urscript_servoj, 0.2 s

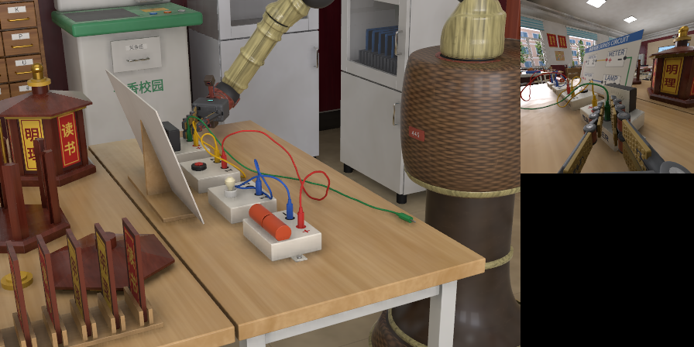R joints 45 67 41 36 87 87 36, 711 -282 845, 69 72 -7, 72 -70 1, 12. Torso joints 262. Camera 1400 1476 1407, -42 -84 -35, -89 46 -3
servoj([0.7776, 1.1633, 0.7158, 0.6290, 1.5224, 1.5182, 0.6229])
rq_move(233)
set_torso([0.262])

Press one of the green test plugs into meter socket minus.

servoj([0.7773, 1.1540, 0.7242, 0.6385, 1.5246, 1.5057, 0.6166])
rq_move(203)
